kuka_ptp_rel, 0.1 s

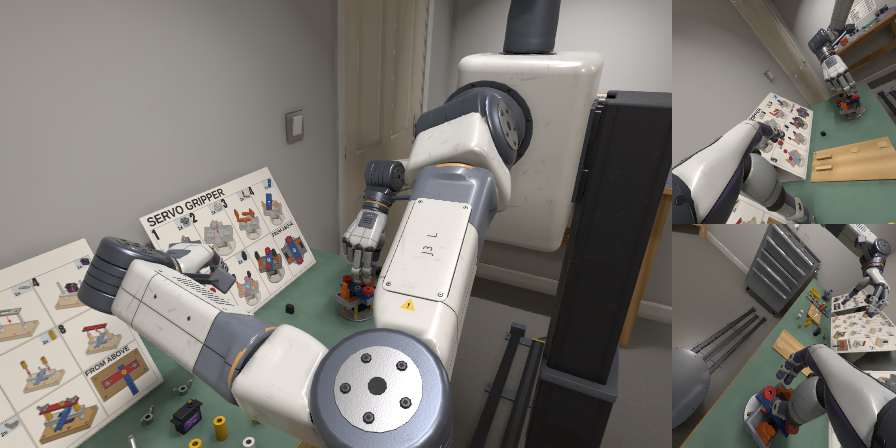R joints 43 37 -76 127 58 -61 -13, 307 7 115, 2 2 -100, -7 100 2, 27, tips 15 26 124, 23 68 125, 6 67 125, -10 40 66, -21 39 59. L joints -25 64 25 108 122 -66 -69, 409 360 222, 18 -36 -92, -40 82 -40, 96, tips 15 12 123, 24 -105 125, 6 -106 125, -10 -40 66, -21 -38 61. Torso joints 826. Base. Camera -71 757 596, 48 -78 -39, -86 -52 -1

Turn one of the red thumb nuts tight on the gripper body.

R: PTP_REL {A1 -0.84, A2 0.43, A3 0.66, A4 0.61, A5 -1.33, A6 0.11, A7 2.65}
R: GRIP(39.0)
R: SET_thumb({thumb_x 0.2, thumb_y -10.0, thumb_z 0.0})
R: SET_index({index_x 0.0, index_y 8.9, index_z 0.0})
R: SET_middle({middle_x 0.0, middle_y 9.9, middle_z 0.0})
L: GRIP(87.3)
L: SET_thumb({thumb_x 0.0, thumb_y -15.4, thumb_z 1.2})
L: SET_index({index_x -0.2, index_y 11.1, index_z 1.1})
L: SET_middle({middle_x -0.2, middle_y 10.4, middle_z 0.2})
L: SET_little({little_x -0.2, little_y -1.0, little_z -0.6})
